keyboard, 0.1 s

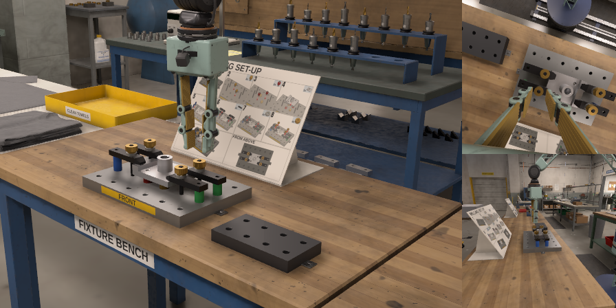R -72 436 1403, 0 100 0, -85 0 52, 38. Camera 1436, 0 32 95, 100 -1 0

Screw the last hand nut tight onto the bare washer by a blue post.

> a9 r18 s9
